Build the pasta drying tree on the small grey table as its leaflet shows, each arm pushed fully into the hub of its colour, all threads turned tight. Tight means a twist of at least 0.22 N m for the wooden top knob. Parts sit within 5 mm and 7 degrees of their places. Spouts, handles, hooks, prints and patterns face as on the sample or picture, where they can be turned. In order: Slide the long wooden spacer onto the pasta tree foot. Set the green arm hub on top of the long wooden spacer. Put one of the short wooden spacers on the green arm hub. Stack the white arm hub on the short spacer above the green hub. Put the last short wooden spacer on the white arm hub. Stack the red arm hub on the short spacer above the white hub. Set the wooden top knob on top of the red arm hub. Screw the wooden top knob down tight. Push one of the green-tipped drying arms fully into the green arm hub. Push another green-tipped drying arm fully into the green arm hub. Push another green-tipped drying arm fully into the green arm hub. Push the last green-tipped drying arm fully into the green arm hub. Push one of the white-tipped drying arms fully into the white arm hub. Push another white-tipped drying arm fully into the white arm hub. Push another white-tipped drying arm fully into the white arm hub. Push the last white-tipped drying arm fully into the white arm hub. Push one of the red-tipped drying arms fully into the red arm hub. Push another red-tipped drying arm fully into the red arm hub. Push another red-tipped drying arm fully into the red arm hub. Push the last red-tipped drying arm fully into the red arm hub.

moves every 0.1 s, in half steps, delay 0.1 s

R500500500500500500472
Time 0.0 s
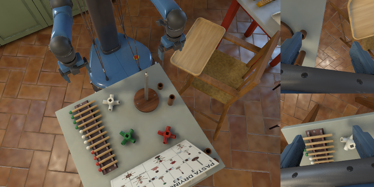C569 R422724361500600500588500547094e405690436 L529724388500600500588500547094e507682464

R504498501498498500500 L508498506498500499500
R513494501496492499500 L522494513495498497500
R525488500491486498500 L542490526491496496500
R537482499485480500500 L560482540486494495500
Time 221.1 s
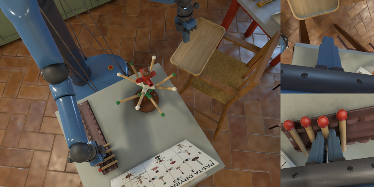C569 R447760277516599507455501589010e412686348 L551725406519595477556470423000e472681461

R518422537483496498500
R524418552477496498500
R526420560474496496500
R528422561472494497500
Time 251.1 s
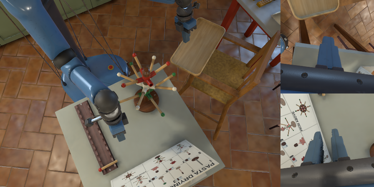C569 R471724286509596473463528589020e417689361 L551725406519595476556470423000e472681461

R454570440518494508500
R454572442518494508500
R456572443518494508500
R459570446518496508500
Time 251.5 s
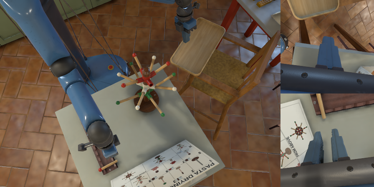C569 R461740272504599488457512590020e419685349 L551725406519595476556470423000e472681461

R463568452516496506500
R472560464512496505500
R481550476509498504500
R489534488
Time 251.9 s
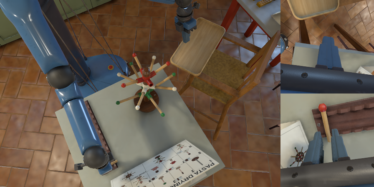C569 R454754264500600499455501589020e422677335 L551725406519595477556470423000e472681461

R495522497
R498510500500500500500
hold
hold
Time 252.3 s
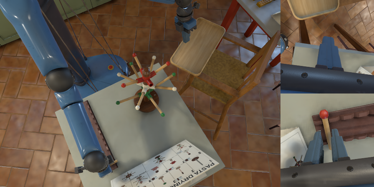C569 R454757263500600500455500589020e422676333 L551725406519595476556470423000e472681461

hold
R500510500
R500520500
R500526500
R500526500
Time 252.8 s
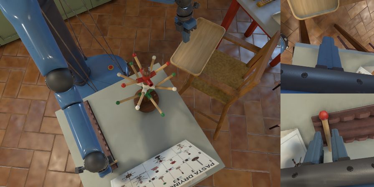C569 R454760263500600500455500589020e423675332 L551725406519595476556470423000e472681461

R500522500
R500518500500498500489
R500510500
R500504500
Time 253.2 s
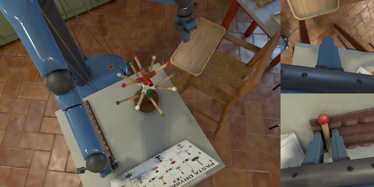C569 R454765263500600500454500589020e424673329 L551725406519595477556470423000e472681461

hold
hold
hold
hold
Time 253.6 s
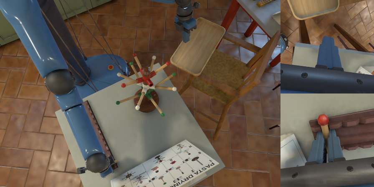C569 R454765263500600500454500589010e424672329 L551725406519595476556470423000e472681461

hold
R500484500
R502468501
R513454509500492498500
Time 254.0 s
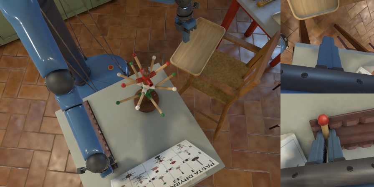C569 R454762263500600500454500589011e423674332 L551725406519595477556470423000e472681461

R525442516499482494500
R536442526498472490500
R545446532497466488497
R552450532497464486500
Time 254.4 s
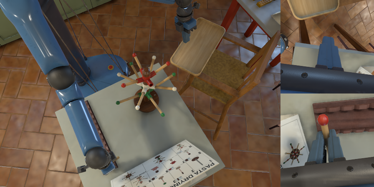C569 R460751267506600499441504581011e422680340 L551725406519595477556470423000e472681461

R552452532497464486500
R550454533497464486500
R550454533495466487500
R550454535493466487500
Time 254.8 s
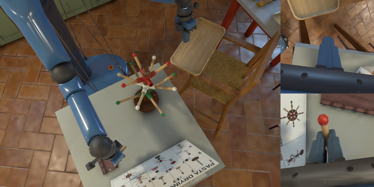C569 R471740274516599498422514561010e422683345 L551725406519595477556470423000e472681461

R550454535493464487500
R552452534493464487500
R552452534491466488500
R550454535490466486500
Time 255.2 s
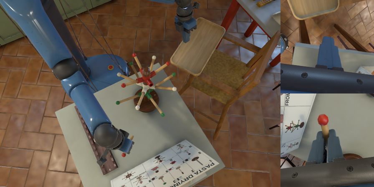C569 R483729282526597497411525537010e423684349 L551725406519595477556470423000e472681461

R551454537490466486500
R549454537488466486500
R547454539486466487500
R546454542487466489500
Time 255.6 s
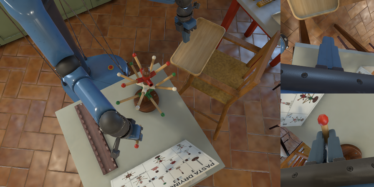C569 R494719290536593497407536510010e425685353 L551725406519595477556470423000e472681461

R544452544487468489500
R543452547484468487500
R540452550484468487500
R538452552484468487500
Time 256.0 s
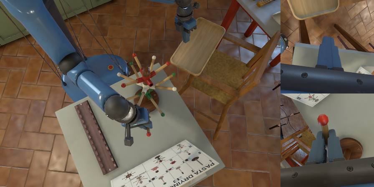C569 R504709300545589496412544482010e426686356 L551725406519595477556470423000e472681461

R535452555482468488500
R531454556482470488500
R527456557482472488500
R518466555485478491500
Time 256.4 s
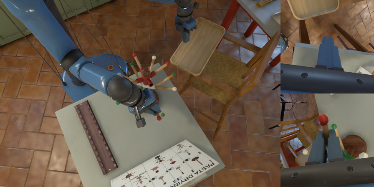C569 R511698312553584496423547456010e426687361 L551725406519595477556470423000e472681461

R507476552490482492500
R500490539495488495500
R496498526
R495502512
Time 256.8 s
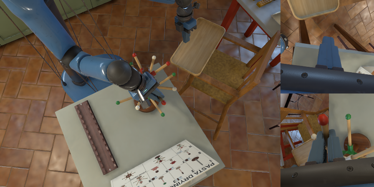C569 R513694322558582497431546445010e424689365 L551725406519595476556470423000e472681461

R497502503500500500500
R500500500
hold
R500498500500500500495
R499500502
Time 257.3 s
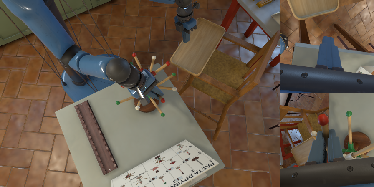C569 R512695323558582497431546444010e424689365 L551725406519595477556470423000e472681461

R498502507
R495504512
R491504515
R490506517
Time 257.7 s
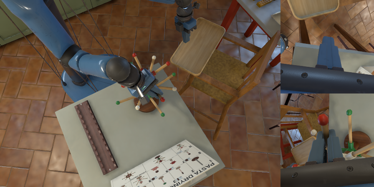C569 R512695325558582497431546445010e422690367 L551725406519595477556470423000e472681461

R490506517
R490510519500500500500
R489512523
R488512524
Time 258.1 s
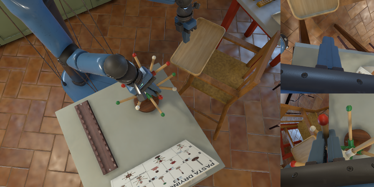C569 R510696328558581496431547445010e419691369 L551725406519595477556470423000e472681461

R488510524
R488512524
R488512526
R486514526
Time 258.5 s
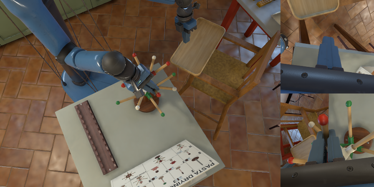C569 R509697330559580494431547445010e417691371 L551725406519595477556470423000e472681461

hold
hold
R493508514503496505510 L498496507500500500540
R499504504 L497496505500500500540
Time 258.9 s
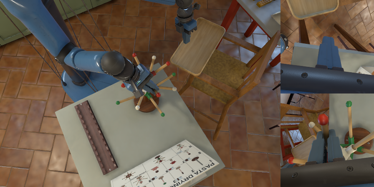C569 R509697330560580494431547445010e417692371 L551726405519595477556470423000e472681461

R499502502 L497496505498500500540
L499498502498500500540
L500500500500500500529
R499498496
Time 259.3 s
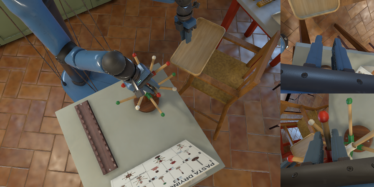C569 R508697331558581496431547444020e418691371 L550725407519595476557470423036e472681462

R493488498
R484476500500500500520
R471458493500500498500
R462446481497500497500
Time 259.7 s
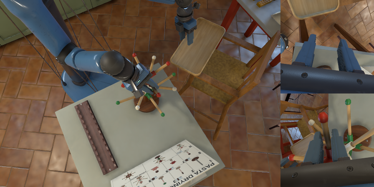C569 R506694330558581496431547445022e418691370 L551725406519595476556470423044e472681461

R457442468494500493500
R455444460494498491500
R461452460494498491500
R471464466494500491500
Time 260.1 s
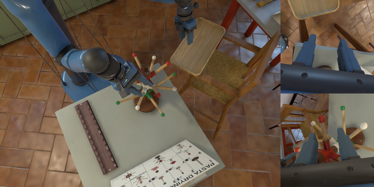C569 R497681323563578493434548442040e417690366 L551725406519595476556470423044e472681461

R479476476497500495500
R486484487497500497500
R495492495
hold
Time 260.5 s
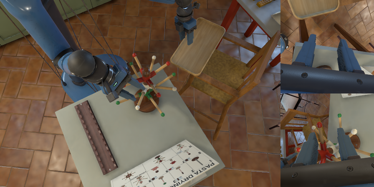C569 R493676318566575491436549441040e417690364 L551725406519595476556470423044e472681461

R500500500
hold
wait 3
L500498498
hold
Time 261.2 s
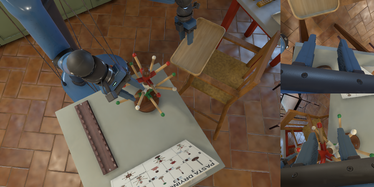C569 R493676318566575491436549441040e417690364 L551725406519595476556470423044e472681461

hold
hold
hold
hold
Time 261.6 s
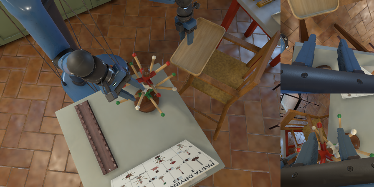C569 R493676318566575491436549441040e417690364 L551725406519595476556470423044e472681461

hold
hold
hold
hold
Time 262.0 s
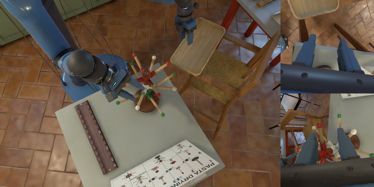C569 R493676318566575491436549441040e417690364 L551725406519595476556470423044e472681461

done
